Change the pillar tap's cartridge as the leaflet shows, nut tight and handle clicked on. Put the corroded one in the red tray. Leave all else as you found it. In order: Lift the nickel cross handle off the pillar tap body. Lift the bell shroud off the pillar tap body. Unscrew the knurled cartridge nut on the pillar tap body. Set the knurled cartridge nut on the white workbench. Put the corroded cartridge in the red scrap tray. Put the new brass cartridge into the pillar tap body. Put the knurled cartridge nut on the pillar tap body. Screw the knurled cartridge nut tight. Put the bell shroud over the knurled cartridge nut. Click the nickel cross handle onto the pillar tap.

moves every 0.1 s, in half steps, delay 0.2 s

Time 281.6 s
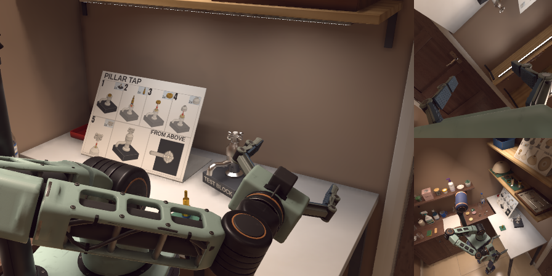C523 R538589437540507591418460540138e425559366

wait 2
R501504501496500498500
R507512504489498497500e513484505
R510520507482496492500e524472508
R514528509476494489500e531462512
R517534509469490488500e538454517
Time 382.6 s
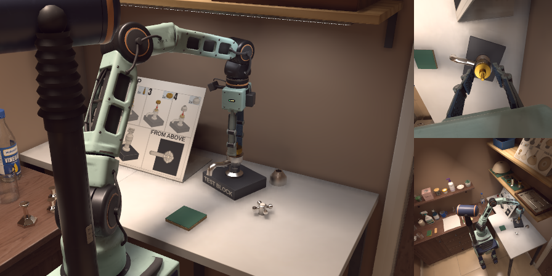C523 R520637568500600500529500596053e455552512

R500500500500498500500
R500500500
R500500500500500500460
R500500500500500500460
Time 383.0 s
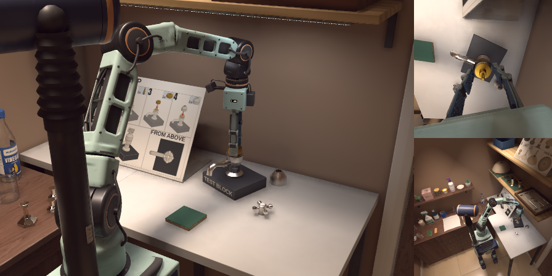C523 R521637568500600500521500598053e456552511

R500500500500502500460
R500500500500502500460
R500500500500500500490
R500500500500500500490
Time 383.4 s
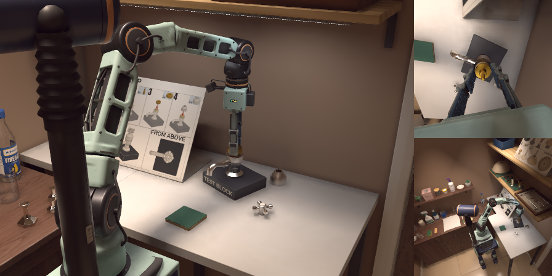C523 R520637568500600500521500598042e456552511

R500500500500524500490
R500500500500568500500
R500500500500598500500e481510522
R499500502500608500500
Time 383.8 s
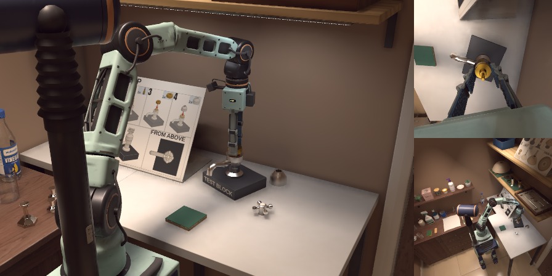C523 R520637568500600500535500594042e455552511

R499500502500606500500
R499500502500608500500
R499500502500610500500e480516523
R499500502502606501500
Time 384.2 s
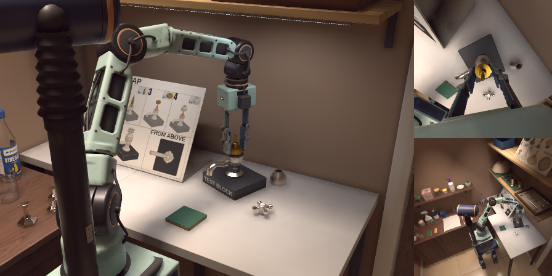C523 R520637568500600500592500538042e452554515

R501500503502608501500
R501500503500608500500e484520525
R501500503500610500500
R502500501502606501500
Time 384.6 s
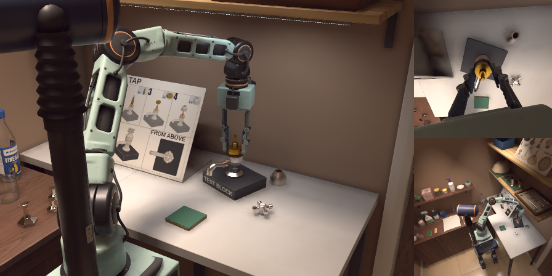C523 R520637568500600500591500458042e448557520

R502500501502606501500e484524525
R502500501502608501500
R502500501500610500500
R502500501500610500500
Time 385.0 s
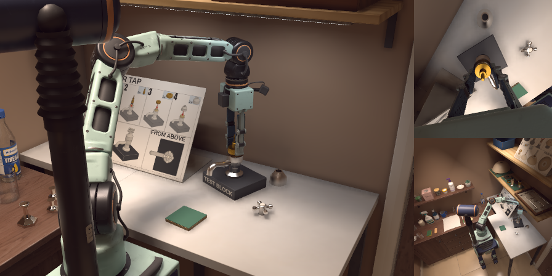C523 R520638568500600500532500405042e444562525

R500500500501608498500e487528523
R500500500501606498500
R500500500500606500500
R500500500500608500500e492530523
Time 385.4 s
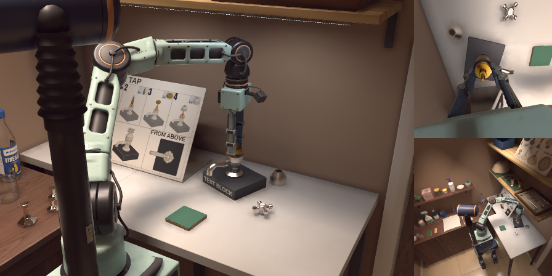C523 R520638568500600500451500413042e441568530

R500500500501610498500
R500498500500610500500e493530521
R500498500500608500500
R500498500500608500500
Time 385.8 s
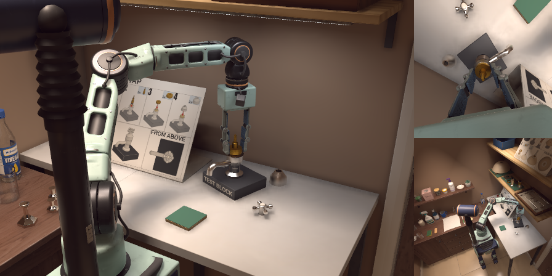C523 R520638568500600500403500477042e440574535

R500498500500608500500e497530517
R500498500500610500500
R498500499500590500500
R498500499500558500500e498516508
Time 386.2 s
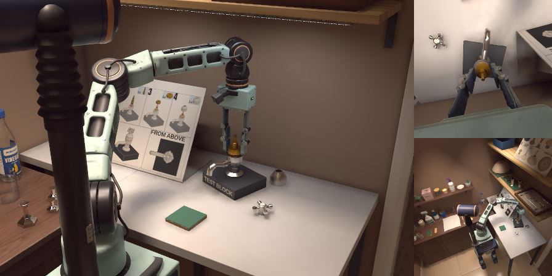C523 R521638568500600500417500556042e439580539

R497500501500532500500
R497502501500512500500
hold
hold
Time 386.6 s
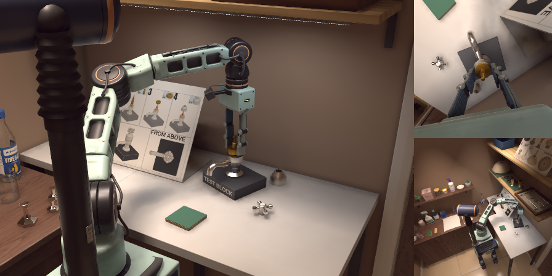C523 R521638568500600500445500584042e439584541

R500502500500500500511
hold
hold
R500500500
R500500500500474500500
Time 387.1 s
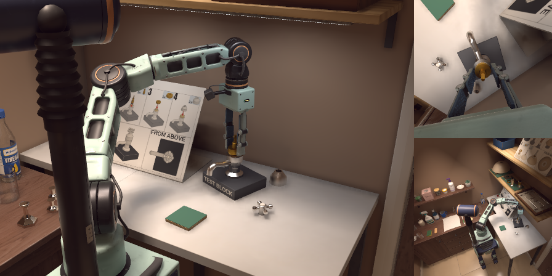C523 R521638568500600500446500584049e439584541

R500500500500430500500
R500500500500402500500e501478489
R498498499500396500500
R500500500498392499500
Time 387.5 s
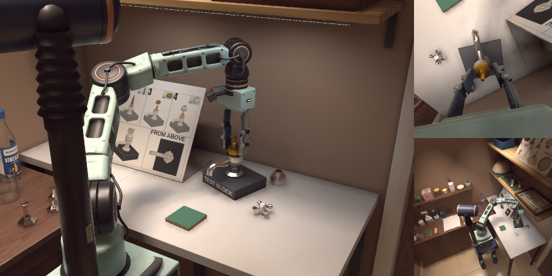C523 R521638568500600500426500568053e439582540

R500500500498392499500e503476483
R500500500500392500500
R500498500500390500500e504472481
R501498498500394500500
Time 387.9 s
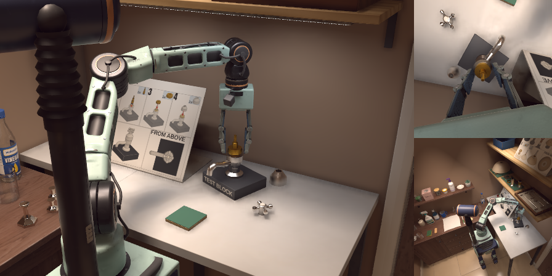C523 R520638568500600500400500494053e439576536

R500500500500392500500e506474481
R500500500500392500500
R500500500500392500500
R500498500500394500500e509474480
